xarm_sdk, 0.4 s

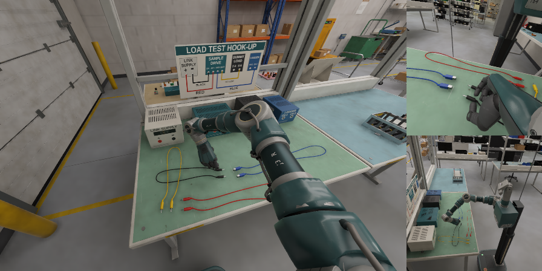R 515 -206 40, -6 -45 -89, -99 13 0, 7, tips 17 31 106, 18 63 108, 6 44 74, -10 40 66, -22 39 60. Base. Head -16 42. Camera 136 -26 606, 71 -20 -67, -27 -96 0
arm.set_servo_cartesian([514.8, -205.8, 40.5, -179.9, -26.8, -97.8])
arm.set_gripper_position(60)
arm.move_thumb(17.4, 31.2, 106.2)
arm.move_index(17.8, 62.5, 107.5)
arm.move_middle(6.4, 43.5, 74.2)
arm.move_ring(-9.9, 40.4, 65.9)
arm.move_little(-21.6, 38.9, 59.5)
base.move(0.0, 0.0, 0.0)
head.move(-15.8, 42.1)

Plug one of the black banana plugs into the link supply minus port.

arm.set_servo_cartesian([510.0, -206.0, 23.8, -179.7, -27.5, -100.6])
arm.set_gripper_position(57)
arm.move_thumb(17.4, 31.2, 106.0)
arm.move_index(17.6, 62.6, 107.6)
arm.move_middle(6.3, 43.5, 74.3)
arm.move_ring(-10.0, 40.8, 66.0)
arm.move_little(-21.4, 38.9, 59.6)
base.move(-0.1, -0.1, 0.0)
